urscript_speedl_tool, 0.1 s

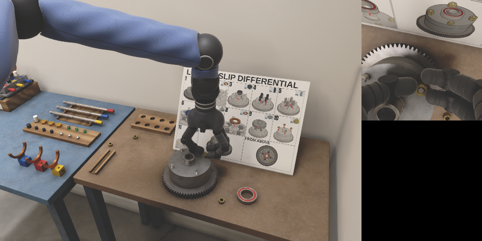R 46 648 740, 0 100 1, 97 0 -24, 7, tips 0 -17 158, 15 8 158, -15 16 160. Base. Camera 1524, -3 57 82, 100 6 0

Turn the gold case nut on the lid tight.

speedl(in_tool([0.000, 0.000, 0.000, 0.00, 0.00, 0.00]), a=5)
rq_move(255)
set_thumb([0.000, 0.023, -0.017])
set_index([0.000, -0.019, -0.010])
set_middle([0.000, -0.019, -0.011])
set_base([0.000, 0.000, 0.00])
